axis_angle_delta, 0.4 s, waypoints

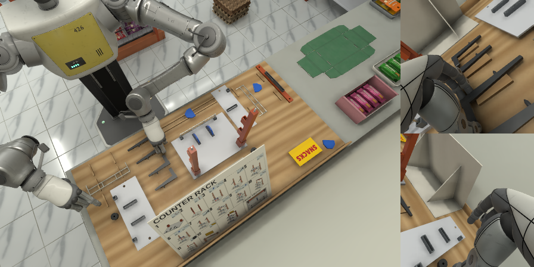R 650 -212 986, 20 10 -97, 85 47 23, 49, tips 11 6 134, 16 96 135, 7 47 80, -11 43 71. L 543 66 809, 4 0 -100, -100 6 -4, 45, tips 13 -17 134, 25 -79 135, 7 -78 135, -11 -44 65. Base. Camera 920 67 1701, -33 19 -92, 54 84 -2

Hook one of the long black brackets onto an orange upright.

right position: -1.2 0.8 2.8; rotation: 0.20 -0.54 0.82 8.4; gripper: 3.1; thumb: 0.2 1.3 0.0; index: 0.0 -1.4 0.0; middle: 0.0 0.0 0.0; ring: 0.0 0.0 0.0
left position: 0.3 -0.1 3.0; rotation: -0.53 -0.61 -0.59 9.7; gripper: 3.1; thumb: 0.2 -2.2 -0.4; index: -0.1 1.0 -0.2; middle: 0.0 1.1 -0.3; ring: 0.0 -0.2 -0.4
base: 0.0 0.0 0.0
